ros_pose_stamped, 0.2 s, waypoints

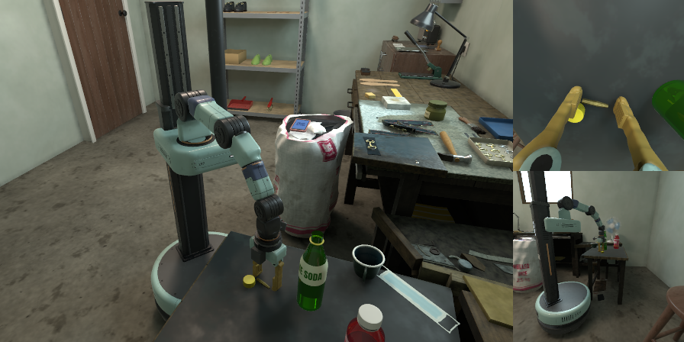R 431 28 518, 0 0 -100, 97 26 0, 53. Camera 918 -297 1167, -75 45 -49, 51 86 0
pose: {position: {x: 0.4310, y: 0.0278, z: 0.5185}, orientation: {x: 0.608, y: 0.794, z: 0.000, w: 0.000}}
gripper: {position: 0.0529}

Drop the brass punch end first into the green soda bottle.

pose: {position: {x: 0.4319, y: 0.0215, z: 0.5154}, orientation: {x: 0.607, y: 0.795, z: 0.001, w: 0.000}}
